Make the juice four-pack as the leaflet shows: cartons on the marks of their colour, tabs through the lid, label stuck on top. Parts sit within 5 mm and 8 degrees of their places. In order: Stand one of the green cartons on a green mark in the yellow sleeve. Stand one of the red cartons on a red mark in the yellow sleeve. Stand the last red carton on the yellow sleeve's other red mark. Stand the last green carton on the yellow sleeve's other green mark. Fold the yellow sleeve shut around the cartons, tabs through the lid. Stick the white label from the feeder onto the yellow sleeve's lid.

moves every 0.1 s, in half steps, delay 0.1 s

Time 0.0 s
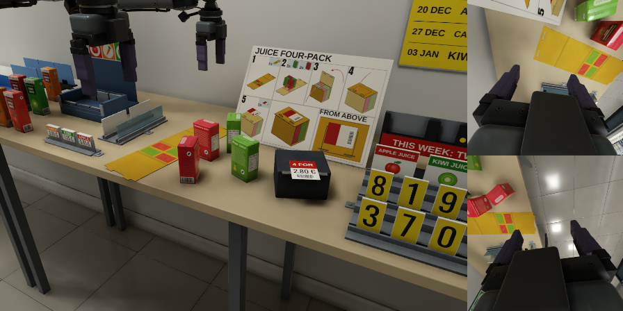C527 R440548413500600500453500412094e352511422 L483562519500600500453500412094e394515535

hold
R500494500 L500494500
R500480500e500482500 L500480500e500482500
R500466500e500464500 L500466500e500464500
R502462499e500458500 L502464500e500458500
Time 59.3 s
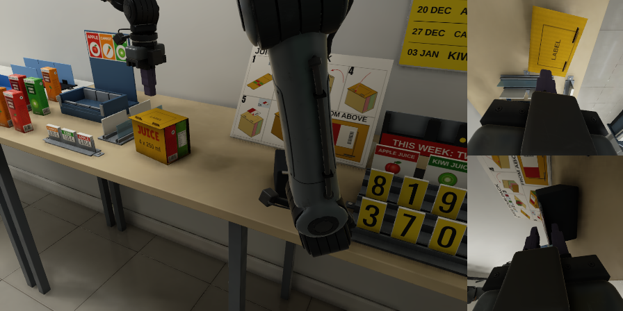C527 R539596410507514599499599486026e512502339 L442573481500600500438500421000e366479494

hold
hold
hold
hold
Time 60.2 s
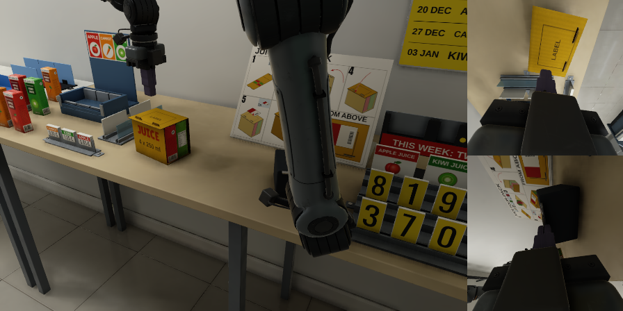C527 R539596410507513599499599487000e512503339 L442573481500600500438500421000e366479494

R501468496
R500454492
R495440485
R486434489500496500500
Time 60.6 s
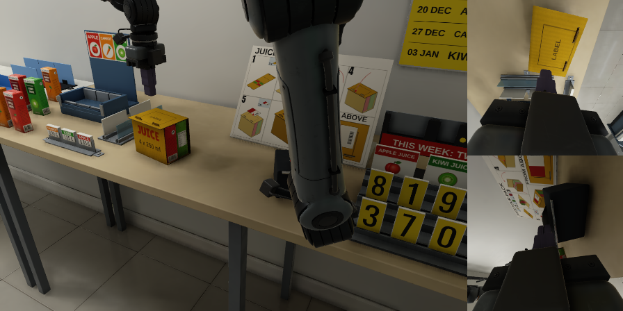C527 R539589410507514599499599486000e512498329 L442573481500600500438500421000e366479494

R463444510498486500500e523460446
R439460539499478498500e532474477
R417476563497470497500
R404488576495466497500 L500500502
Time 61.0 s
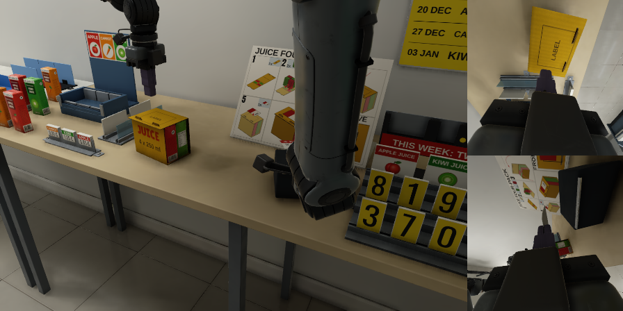C527 R531578412498516599501599484000e516490317 L442573481500600500438500421000e366479494

R403490580495464497500
R401490581494462499500
R401492579494462499500
R402492577494464499500e530518563
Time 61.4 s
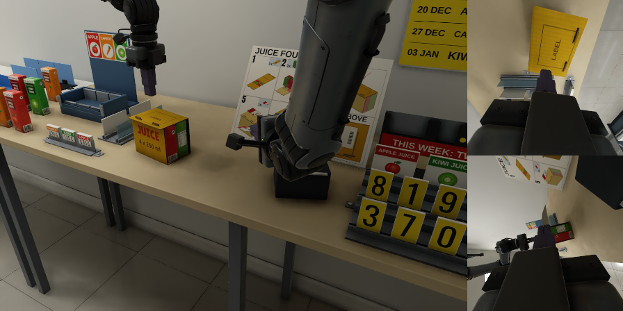C527 R509575429472520594508598481000e523491323 L442573481500600500438500421000e366479494

R401490579494464499500
R405490578495464497500
R404490576495462497500
R404492574494464499500
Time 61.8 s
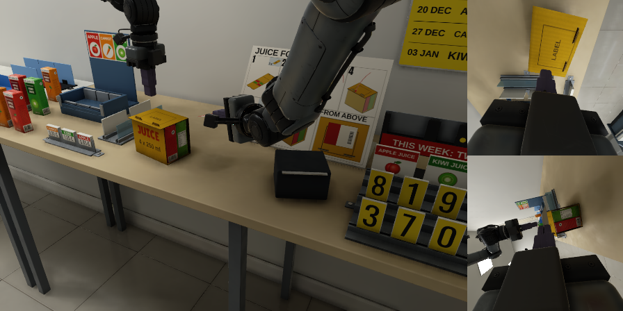C527 R488573446449524582515597481000e528496338 L442573481500600500438500421000e366479494

R406492576494464499500
R407496573495466497500e500514613
R419510565495476497500e487510606
R432526554496484499500e468510593
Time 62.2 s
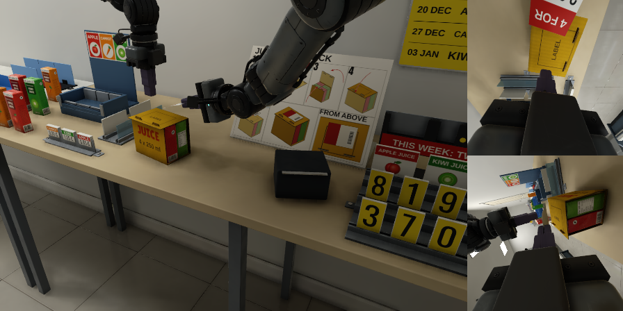C527 R467572462429528565521596482000e528500361 L442573481500600501438500421000e366479494

R448536539498492500500
R465540527
R483534512
R495522505
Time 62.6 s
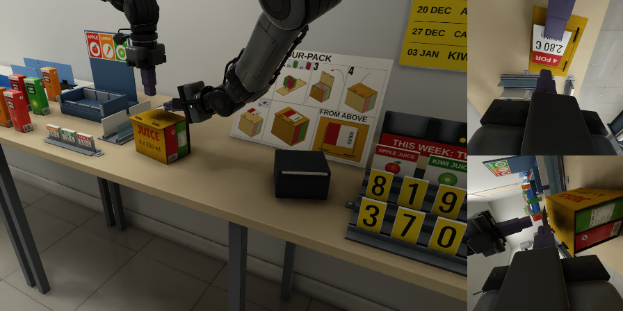C527 R455579471425529559523596482000e520502377 L442573481500600501438500421000e366479494

R500510500
hold
hold
hold
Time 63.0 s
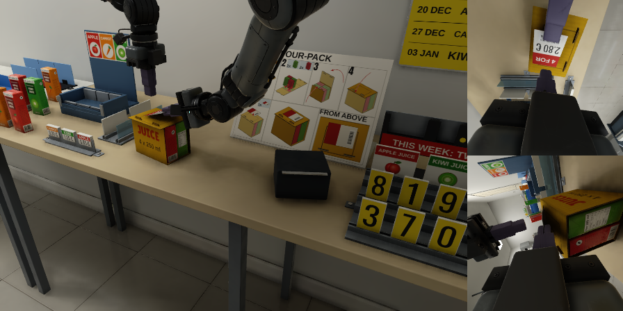C527 R454582472425530559523595482000e518503380 L442573481500600500438500421000e366479494

R500502500 L500506498
R500504498 L502514499
R500504498 L504524499
R500506498 L502532499498500500500
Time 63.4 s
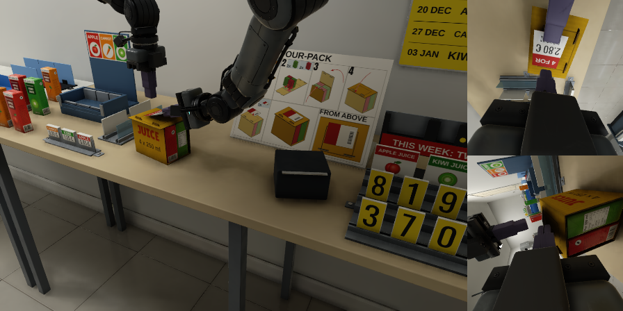C527 R454582471425530559523595482000e518503380 L443575481500600500438500421000e367480494

R500504498 L503534497
R500502498 L503534497
R500502498 L504530499
L500526500
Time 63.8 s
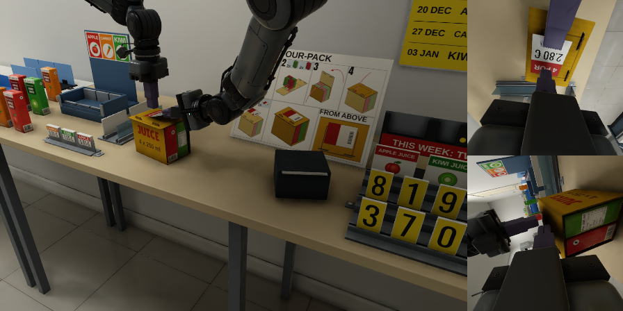C527 R454583471425530559523595482000e517503380 L443583480500600499438500421000e369482495

L500520500
L500516500
L500512498
hold
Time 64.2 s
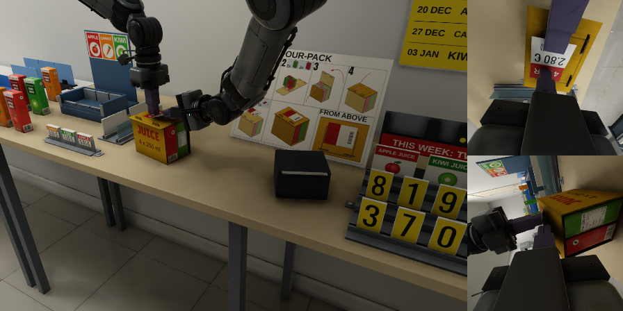C527 R454583471425530559523595482000e517503380 L443587480500600500438500421000e371483495

L500508498
hold
hold
R502500499500500500515
R502498499
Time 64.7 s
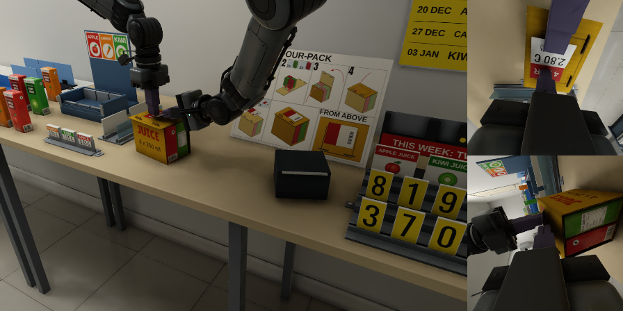C527 R454583471425530559524595482000e517503380 L443587480500600500438500421000e371483495

R502496499
R502496499
R502496499
hold
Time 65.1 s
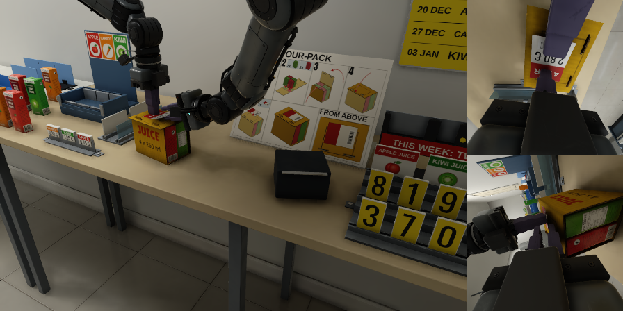C527 R454583471425530559524595482015e517503380 L443587480500600500438500421000e371483495

R506498493
R513498489
R525498479
R533496473500500500525
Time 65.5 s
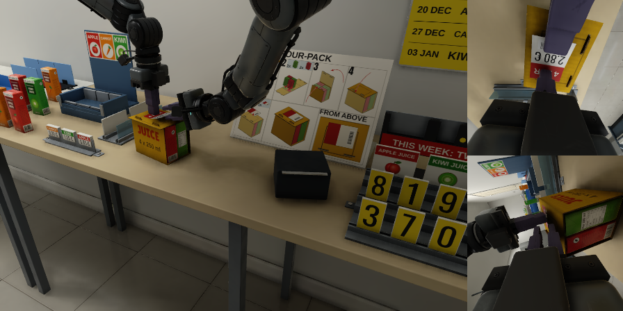C527 R455582470425530559524595482015e519502378 L443587480500600500438500421000e371483495

R546484464
R554466455 L500506498
R561442451e565474425 L500502498
R559424452e566466421 L503494495
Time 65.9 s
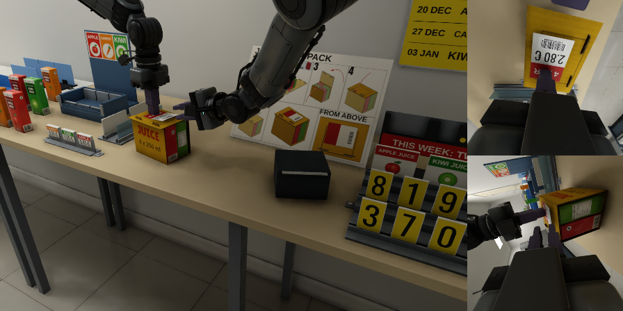C527 R465578463425530559524595482015e527501369 L443587480500600500438500421000e371483495

R548430462e551468434 L516490485
R531450474 L525490479
R513474489 L525498481
L522508485
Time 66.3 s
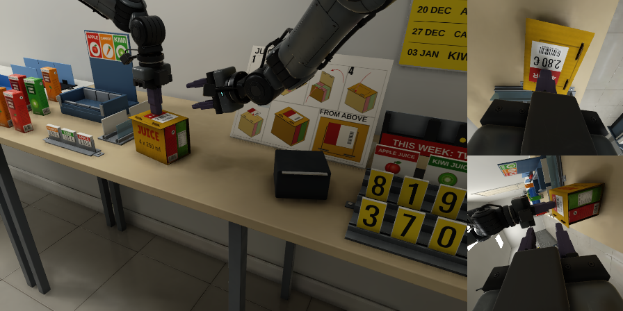C527 R475564454425530559524595481040e538494354 L446585477500600500438500421000e372485493

L511514490
R500500500 L503514497
L500508500
hold
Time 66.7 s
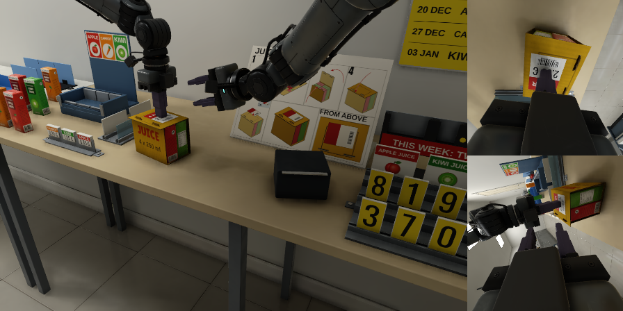C527 R476563454425530559524595482040e539494354 L449587475500600500438500421000e374488492

R500500500 L500502500
L503496497
L515490489
L525488481
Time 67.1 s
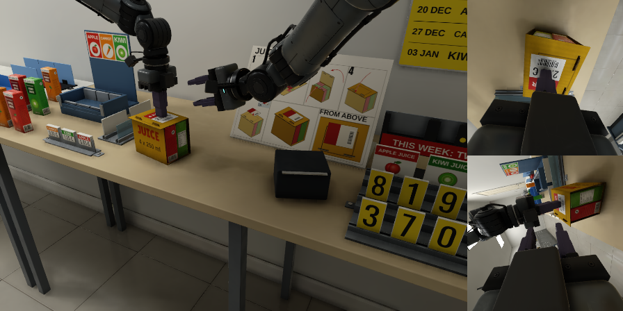C527 R476563454425530559523595482040e539494354 L450586475500600500438500421000e374488492

L525498479
L519510482
L510514492
L502512499
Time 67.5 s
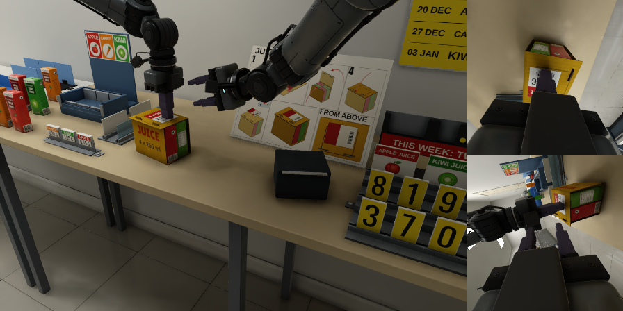C527 R476563454425530559524595482040e539494354 L455587471500600500438500421000e378491489

hold
L500508502
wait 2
L500496502
L499480504500498500540
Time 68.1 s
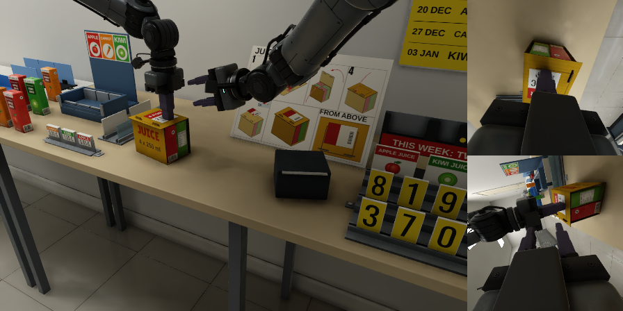C527 R476563454425530559523595482040e539494354 L455587471500600500438500421000e378491490

L492450506
L485426511
L480422516
L477428517
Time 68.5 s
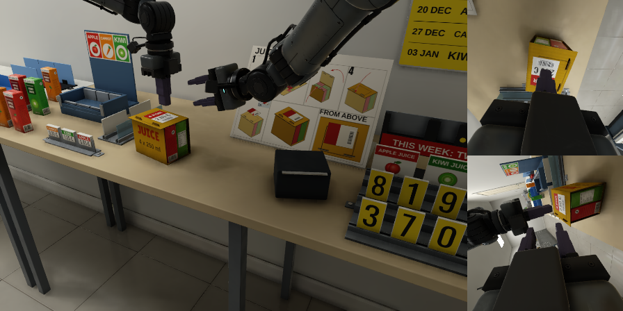C527 R476563454425530559523595482040e539494354 L453575473500600500439500421000e373489484

L479434518500500500500
L482448516e525514335
L485460513e551512327
L486474507e553504371
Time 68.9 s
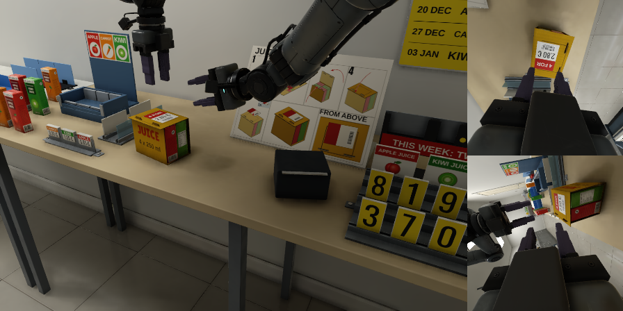C527 R476563454425530559524595482040e539494354 L449562476501600499439500421040e373491456

Le528502443
L497498503
hold
hold
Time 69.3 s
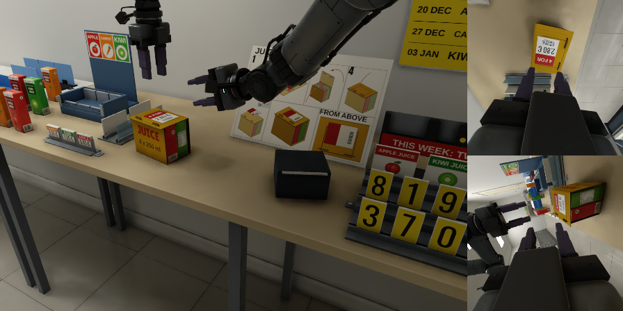C527 R476563454425530559524595482040e539494354 L447559477500600499439500421040e380491439

hold
hold
hold
hold
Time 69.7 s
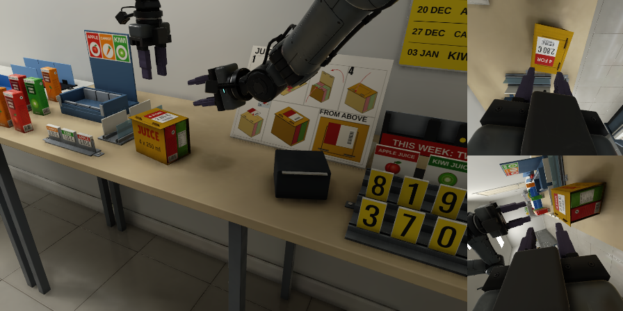C527 R476563454425530559524595482040e539494354 L447559477500600499439500421040e380491439

hold
hold
hold
hold
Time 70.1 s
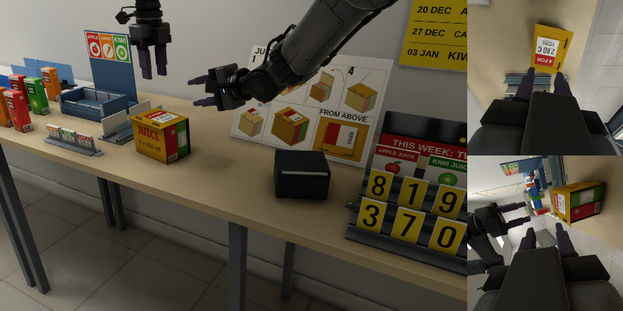C527 R476563454425530559524595482040e539494354 L447559477500600499439500421040e380491439

done
